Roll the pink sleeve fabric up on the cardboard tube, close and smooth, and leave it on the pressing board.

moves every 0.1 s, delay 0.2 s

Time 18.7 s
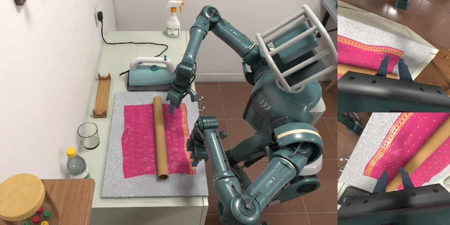C548 R506746477482598498448489415034e543676547 L523752414483599499509500400026e550708342

R516509527505470500496e517510527
R511507520504478500500e513508520
R507504511503487500500
R503502504
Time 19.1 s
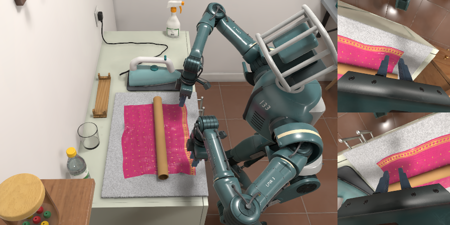C548 R514750491482598498496497400026e551681561 L523752414483599499509500400026e550708342

hold
hold
R501504501500500504500 L500503501500501505500
R502508501499500510500 L500507502499501511500
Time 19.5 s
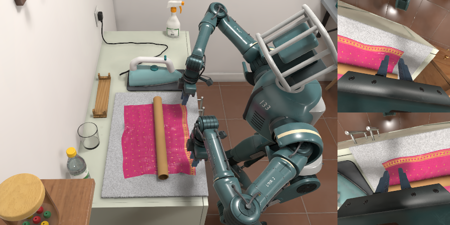C548 R516751494482598499508500400026e553682564 L523752414483599499509500400026e550708342

R502512501498500515500 L500511502498500516500
R503514500499500517500 L500513502498500518500
R502514500499500514500 L500514502498500515500
R501512499499500511500 L500512501499500511500
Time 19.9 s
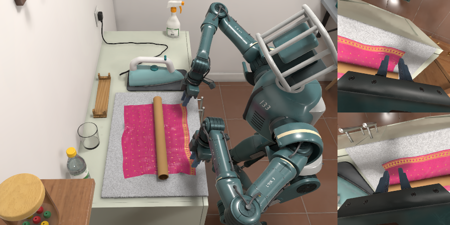C548 R516753494473596498508500400026e554684566 L523754415473596498508500400026e551709342

R500511500499500507500 L499511500499500507500
R499510500499500505500 L498511499499500505500
R498508500499500503500 L498509500500500503500
R499506500500500502500e497500497 L499506501500500502500
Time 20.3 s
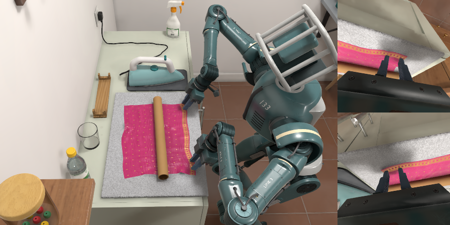C548 R517759494454589497508500400026e553687567 L523759416454589497508500400026e550712342

R500503499
R500503498500500500490 L499503502500500500490
R500503496500500500490 L499503504500500499490
R500503495500500500490 L499503505500500499490
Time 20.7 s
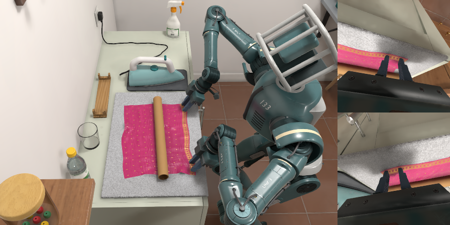C548 R517762494450587496508500400026e552688566 L523762416450586496508500400026e550714342

R500503496500500499492 L500503503500500499491e496496505
R500503496500500499492 L500503503500500499492e497497503
hold
R500503499 L500503500500500499495
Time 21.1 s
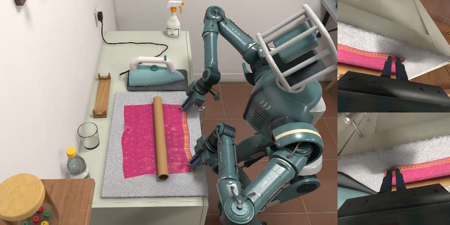C548 R517762492450586496508500400009e551687565 L522762418449586496508501400008e549713344

hold
hold
R499497499500499496500 L499497501500500497500
R498490499500500494500 L497490501500500494500
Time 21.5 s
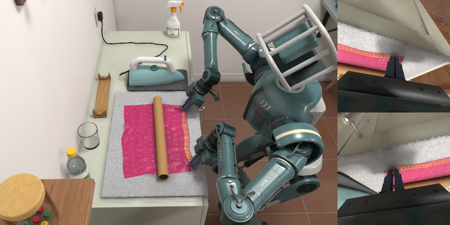C548 R517762492450586496508500400006e550687564 L522762418450586496508500400002e548713344

R495482500501500492495 L495481500501500491500
R493476500501500489500 L494476499501500489500
R489473499501500487500 L490473499502500488500
R485473499501500486500 L486473499502500486500
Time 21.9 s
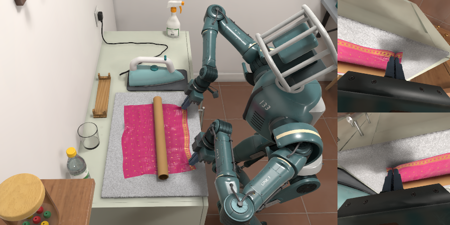C548 R516759492455589497508500400004e552685564 L522759418455589496508500400002e548711344

R480475499501500485500 L481474499502501485500
R476477499501500483500 L478476499502501484500
R473481498501500483500 L475480498502500483500
R471484498502500483500 L472485498502500483500
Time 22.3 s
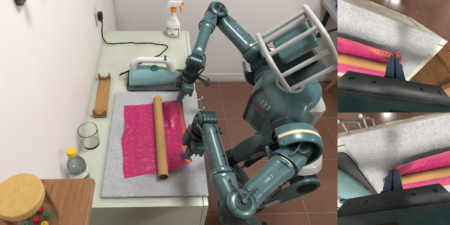C548 R509746492476597498508500400002e551680561 L515746417476597498508500400002e547705346

R470489498502500484500e478500469 L470489498502500484500e486491520
R469493498501500485500e478503467 L470492497501500486500e487485522
R471498498501500487500 L471497497501500487500e487489523
R472503499501500488500 L473502498501500488500e487495524
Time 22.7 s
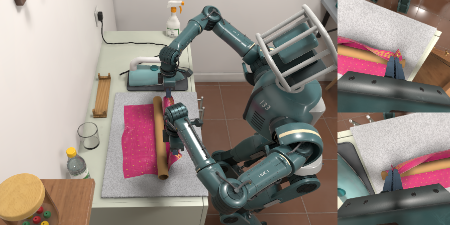C548 R498739490502600500508500400002e543680550 L504739417502600501508500400002e542702353

R474507499501501489500 L476507498501500489500e488494525
R477509499501501490500 L478509498501500490500e489495525
R482510499501500492500 L482509498501499492500e491496522
R485511500501500494500 L486511498501499494500e491502519
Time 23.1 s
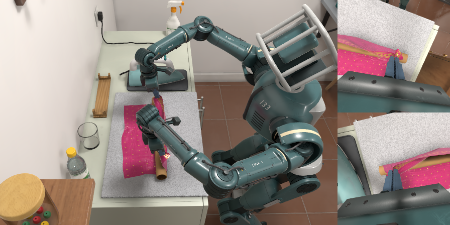C548 R486739489521598501508500400002e534685535 L492740416521598501508500400002e536699364

R488514500501500495500 L488513499500500496500e494505516
R490515499501500496500 L490515499500500497500
R491514500 L492513499500500498500
R493511500500500499510 L494511499500500498510
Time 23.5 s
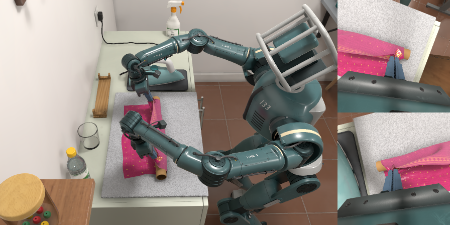C548 R479744489532595502508500400002e528692523 L486745415531595503508500400002e532699373

R495507501500500499508 L495507499500500499508
R496503502500500500517 L496503498500500500514
R497501503 L497501497
R497500503500500501514 L497501497500500501514
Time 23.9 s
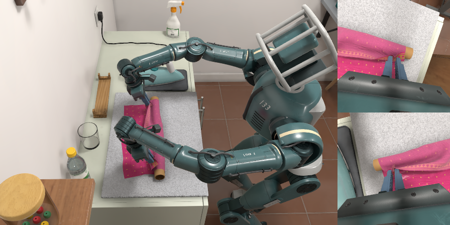C548 R476749489535594502508500400010e526697517 L483749415534594503508500400009e530702377

R495498502500500502500 L496498497500500502500
R493496501500500505505 L494496497500500505505
R493494501500500507500 L494494497499500507500
R495494502500501507507 L496494498499501507506
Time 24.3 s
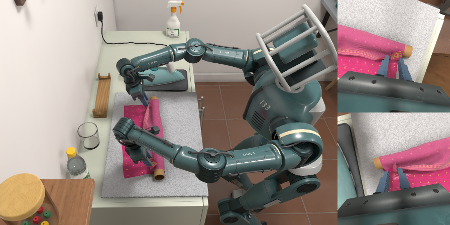C548 R475749490534594503508500400025e526698516 L482749414533594503508500400025e530702377

R499496502501506507500 L498496498501506507500
R502499502502514506507 L502499498503513506507
R506500502505524505500 L506499499505524505500
R508500502507534505507 L508500499507534505507
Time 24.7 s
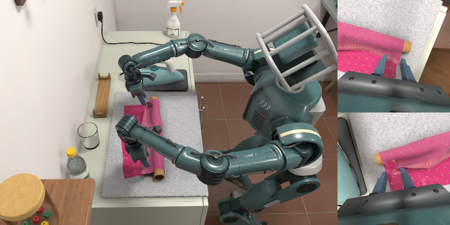C548 R472747491523597502504501400037e528694522 L479747412523597502504501400037e532700373

R511499502508542505500 L510500499508542505500e508499483
R512499503508548504507e510483517 L512500499508547505507
R512500503507550504500e510483514 L512499499508549505500
R512500502507550504507e510485513 L512500499507549504507
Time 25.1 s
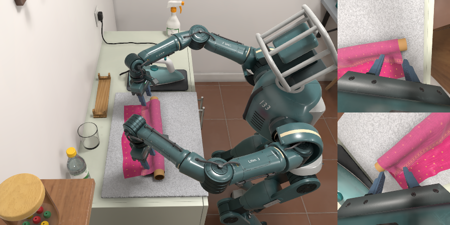C548 R476747491517599502458509410051e531689530 L483747412517599502458509410051e535700366

R511500502506546503500e509487510 L511500499506546503500
R510499502505540502507 L509500500505540503507
R507500502504530501500 L507500500504529502500
R505500501502519501500 L505500500502519501500
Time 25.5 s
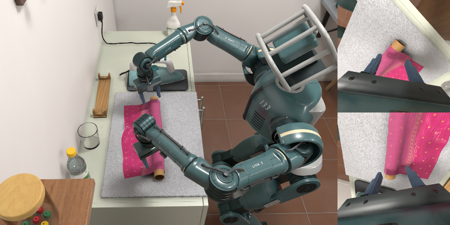C548 R481747493512599501409511461065e535682536 L488747411512599501409511461065e537701360

R502500500501510501500 L502500500501510501500
hold
R500500500
hold
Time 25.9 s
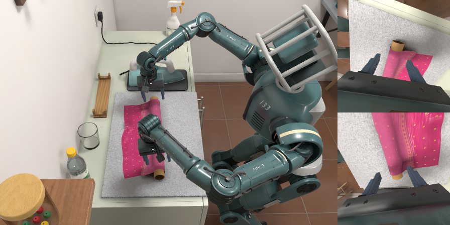C548 R483747493511599501401511491072e537680537 L490747411510599501401510491072e538702358

R499500500500499500496 L499500500500500500496
R495501499500499504500 L495501499499500504500
R490502499499500508493 L490502499499499508496
R485503499499500513500 L485503498499499512500
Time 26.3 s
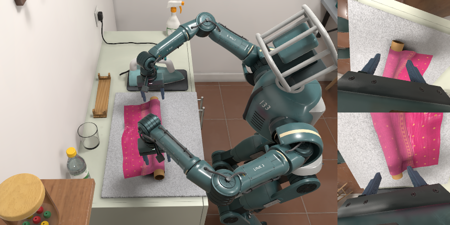C548 R483747493510599501401510492071e537680537 L490747411510600501401510492068e538702358

R482503499499500516496e503503511 L481503498498500515496
R483504498499500514500 L483504498498500514500
R487505499498500511500 L487505499499500511500
R493507499499499506500 L493508499500500506500
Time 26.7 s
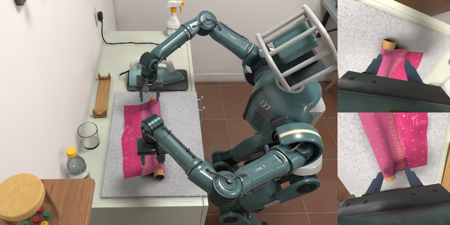C548 R477748493493600500401493492060e538679540 L484748411493600499401493492060e539702356

R498508500 L498509499
R500509500 L500508500
R501507500 L501507500e500498500
R503507501 L503505500e501497499
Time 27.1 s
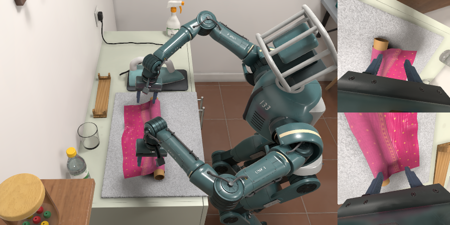C548 R473751492483599498402483491060e538681542 L480751411483599499402483492060e540703355

R506507501 L506504501e502500497
R510507501 L510504501
R513507501 L512504501
R514507501 L513504501
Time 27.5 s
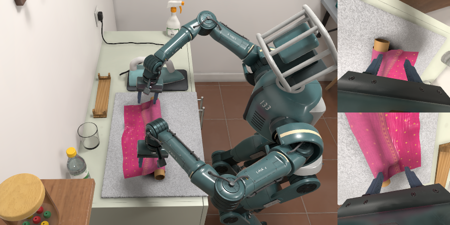C548 R474751492483599498402483491059e538681543 L481752411483599499402483492060e541703354

R512506501 L511503501
R507504501 L507501501
R503500501 L502497501
R499493500 L499490500
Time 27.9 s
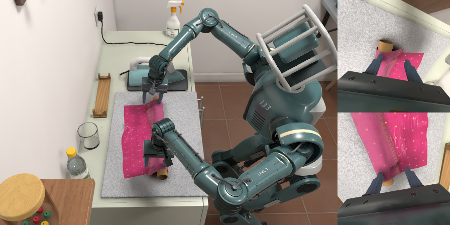C548 R480751493483599499402483491060e541679546 L487752411483599499402483492060e543703352

R498487500500501500503 L499486500500500500503
R500488500500500498500 L500488500500500498500
R502494500500500495503 L502494501500500495503
R503498500501500492500 L503498501501500491500
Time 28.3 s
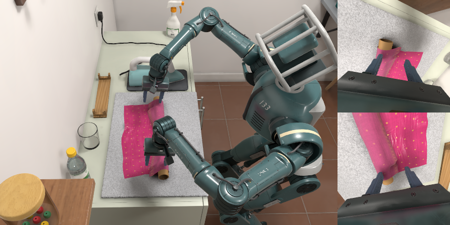C548 R481749493484599499402483492063e541678546 L487749411483599499402483492063e543702352

R504499500501500489503 L504499501501500489503
R504499500501500487500 L505499500501500488500
R504499501501500487504 L505499500501500488503
R504499501501500490500 L503499500501500490500
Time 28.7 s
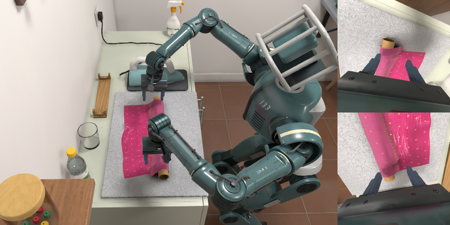C548 R482747493492600499401492492069e540679544 L488747411493600499401493492069e541701354

R503500500501500493500 L502500501501500493500
L501500501501500496500
hold
hold
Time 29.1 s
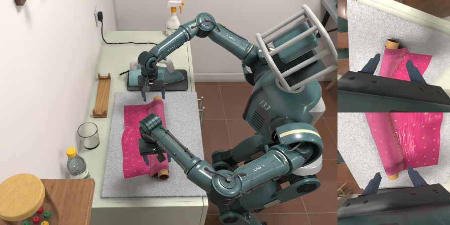C548 R484747493510599501401510492073e536682539 L490747411510600501401510492072e539702358

hold
L500500500
R501500500500500500491 L501500500500500500491
R505499501500500499500 L504499500500500499500
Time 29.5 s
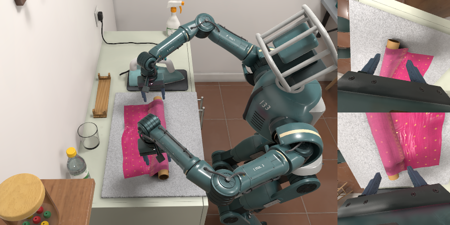C548 R484747493511599501401511492073e536682539 L490747411511599501401511492072e538702358

R508499501500500498491 L507499500500500498491
R507500501 L507500501
R505503500500500499500e502497501 L505503501
R503508500 L502508500
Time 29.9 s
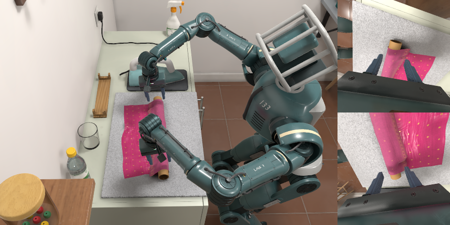C548 R486747493513599501401513492059e537681540 L492747412512599501401513492059e539702358

R501513500 L501513499
R500516501 L500516500e500504499
R500516500 L500516500
R501513500500500501500 L500513500
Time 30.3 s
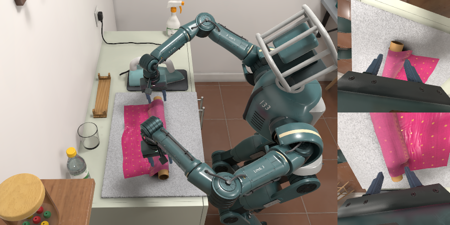C548 R487751493513599501401513492059e537682540 L493751412513599501401513492059e539704357

R500510500 L500511500500500501500
R500508500 L500508500
R501508500499500501500 L501508500500500501500
R502507500499500502500 L502507500499500501500
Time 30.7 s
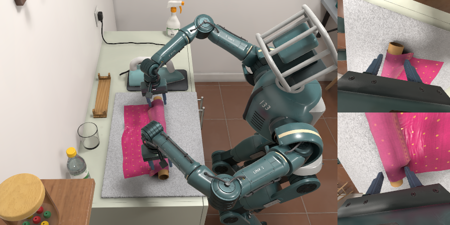C548 R487756494512599501401512492059e536684541 L493756412512599501401512492059e539705356

R502506500500500503493 L502506500499500502493
R501504500500500505500 L501505500499500505500
R502503500500500507490 L501503500500500508486
R501502500499500506500 L501501500500500507500
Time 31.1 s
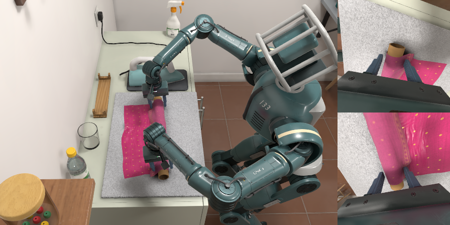C548 R488759493509600500401509492052e536685542 L494759412509600500401509492054e540707355

R499501500499500504494 L500501500500500504493
R498501500500500502500 L498501500500500502500
R499501500500500501500
R499500500500500501500 L499501499
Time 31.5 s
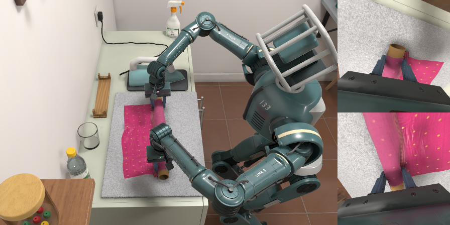C548 R488759494501600500400501492042e538683545 L494759412501600500400501492042e541707353

R499500501 L499500499
R500498503500500498500 L499498498500499499500
R500494504500500496500 L500494496500499497500
R499491505501500493500 L501491496500500493500
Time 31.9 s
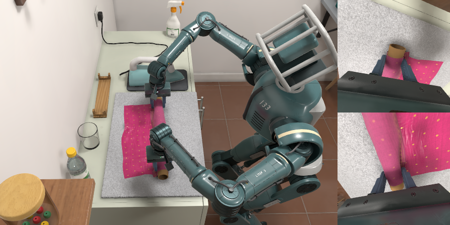C548 R487759494500600500400500492041e538683545 L494759412500600501400500492042e542707352

R500490504502500488500 L500489497500500488500
R499489503503500482500 L500488497501499482500
R499489503502500478500 L500488497502499479500
R499491502502499481500 L500491498501500481500e489496522
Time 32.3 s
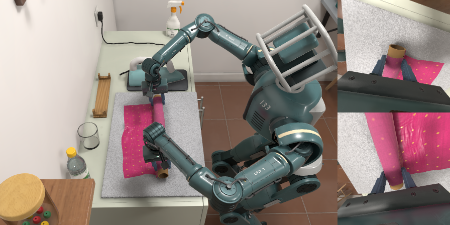C548 R487756495514599501401514492041e537684543 L494756411514599501401514492041e540706355

R499497502502500486500 L499496499500500486500e490495520
R497504501501500491500 L497504498500500491500e493496515
R494511501501500495500 L494512497500500495500e495501511
R492515501 L491514497
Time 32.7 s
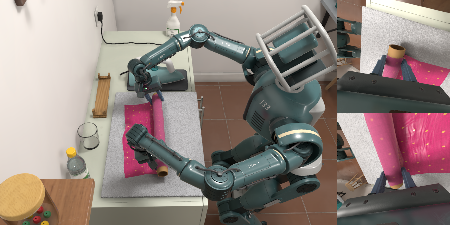C548 R487753495538593502408538492041e531690532 L493753410538593503408538493041e535705364

R491513501501500499500 L491513498
R495508501 L495509498
R501504501 L501504499
R508501502 L508501499
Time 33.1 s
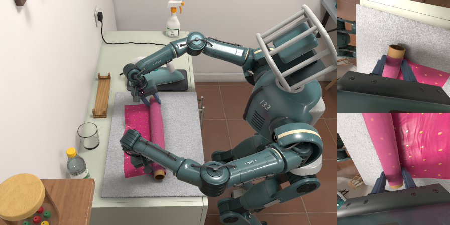C548 R484758495541591503409541492041e528696526 L491758410541591504409541493041e533707368

R513500502500500500500 L513500500
R517500503e507488516 L517500500
R520500503 L520500501
R522500503 L522500501
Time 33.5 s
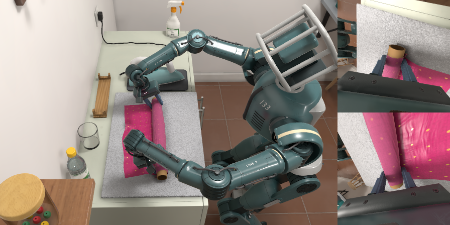C548 R487759495540591503409540492041e529695529 L494759410540592503409540493041e534707366

R523500503 L522500501
R521500502 L521500501e508498486
R519500502 L518499501e506496490
R514500502 L514500500
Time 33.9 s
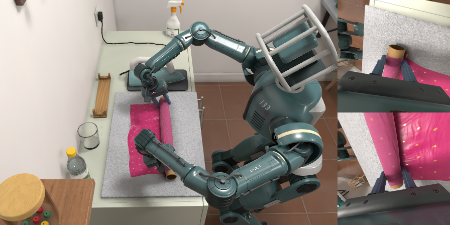C548 R496759496540592503409540492041e532690537 L503759411540592504409540493041e537708359

R510500502 L510500500
R506501501 L505500500
R503502501 L503501500
hold
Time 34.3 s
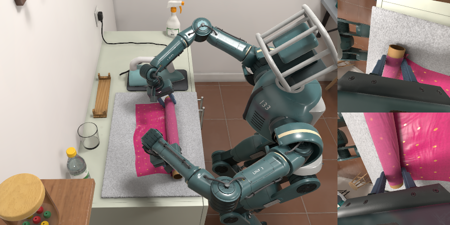C548 R501759496540591503409541492041e535688541 L508759411540592504409540493041e540707355

hold
hold
R501501500500500500492
hold
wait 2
